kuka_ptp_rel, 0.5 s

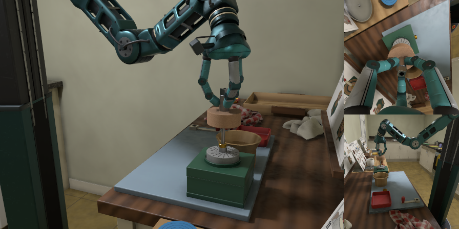R joints 32 41 84 -26 -94 -145, 509 -325 234, 1 1 -100, -24 97 1, 15, tips 0 -15 151, 14 8 152, -14 8 152. Torso joints 825. Base. Camera 411 -966 380, -3 96 -27, 100 2 -2

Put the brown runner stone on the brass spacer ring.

PTP_REL {A1 0.00, A2 -3.12, A3 -3.75, A4 0.04, A5 6.19, A6 2.99}
GRIP(0.0)
SET_thumb({thumb_x -1.0, thumb_y -11.5, thumb_z 8.8})
SET_index({index_x 12.4, index_y 8.4, index_z 14.4})
SET_middle({middle_x -13.0, middle_y 6.5, middle_z 14.6})
